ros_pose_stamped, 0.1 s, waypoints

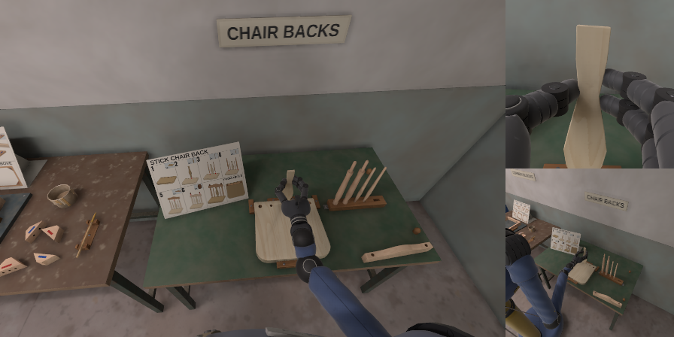R 727 -184 221, 100 3 -5, 3 -100 0, 19, tips 0 -21 176, 15 20 178, -15 21 178. Base. Camera 130 -8 998, 66 -2 -75, -3 -100 0
pose: {position: {x: 0.7268, y: -0.1837, z: 0.2212}, orientation: {x: -0.723, y: -0.012, z: -0.690, w: 0.011}}
gripper: {position: 0.0189}
thumb: {thumb_x: 0.0000, thumb_y: -0.0207, thumb_z: 0.1762}
index: {index_x: 0.0152, index_y: 0.0204, index_z: 0.1781}
middle: {middle_x: -0.0152, middle_y: 0.0211, middle_z: 0.1777}
base: {forward: 0.0000, left: 0.0000, turn_left: 0.000}

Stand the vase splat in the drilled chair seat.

pose: {position: {x: 0.7268, y: -0.1837, z: 0.2207}, orientation: {x: -0.729, y: -0.016, z: -0.685, w: 0.009}}
gripper: {position: 0.0251}
thumb: {thumb_x: 0.0000, thumb_y: -0.0246, thumb_z: 0.1765}
index: {index_x: 0.0152, index_y: 0.0245, index_z: 0.1784}
middle: {middle_x: -0.0152, middle_y: 0.0253, middle_z: 0.1780}
base: {forward: 0.0002, left: 0.0000, turn_left: 0.000}
